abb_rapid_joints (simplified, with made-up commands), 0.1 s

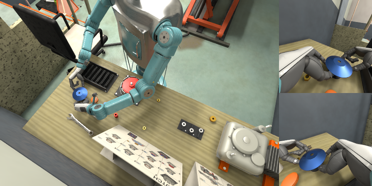R joints 35 29 -54 100 3 -40 105, 555 -39 37, 26 74 -62, 94 -33 0, 16, tips 15 25 124, 16 69 125, 6 43 72. L joints 43 11 -21 62 74 -59 -3, 585 43 37, -26 -74 -62, -94 33 0, 17, tips 15 -25 124, 15 -69 125, 6 -44 75. Torso joints 261. Base. Camera 559 601 977, -28 -35 -90, -77 64 -1
T_ROB_R: MoveAbsJ [35.3,28.5,-53.9,99.5,3.1,-39.9,104.9], v10, fine, tool0;
T_ROB_R: g_MoveTo 16.5;
T_ROB_R: Set_thumb [14.9,24.9,123.9];
T_ROB_R: Set_index [15.7,69.3,125.1];
T_ROB_R: Set_middle [6.2,43.5,72.2];
T_ROB_L: MoveAbsJ [43.0,10.6,-21.4,62.2,73.9,-58.6,-3.4], v10, fine, tool0;
T_ROB_L: g_MoveTo 16.7;
T_ROB_L: Set_thumb [15.0,-24.6,124.4];
T_ROB_L: Set_index [15.1,-68.8,125.2];
T_ROB_L: Set_middle [6.3,-43.8,74.6];
Set_torso [261.5];
Set_base [0.0,0.0,0.0];

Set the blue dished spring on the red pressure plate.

T_ROB_R: MoveAbsJ [35.6,28.7,-53.8,100.4,3.6,-40.7,104.7], v40, fine, tool0;
T_ROB_R: g_MoveTo 16.7;
T_ROB_R: Set_thumb [14.6,25.2,124.0];
T_ROB_R: Set_index [15.3,68.7,125.0];
T_ROB_R: Set_middle [6.1,43.5,72.0];
T_ROB_L: MoveAbsJ [42.9,10.9,-21.4,63.6,73.6,-58.9,-2.2], v60, fine, tool0;
T_ROB_L: g_MoveTo 16.1;
T_ROB_L: Set_thumb [15.0,-25.2,124.4];
T_ROB_L: Set_index [15.4,-68.9,125.4];
T_ROB_L: Set_middle [6.2,-43.3,74.4];
